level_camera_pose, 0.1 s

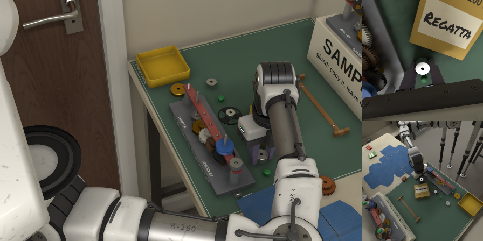R 184 891 720, 1 100 -1, 93 0 37, 28. Base. Camera 908, 1 74 68, 100 -1 0
R546723430501600499593500537028 B500500500

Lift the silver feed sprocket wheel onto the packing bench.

R546723430501600499593500537040
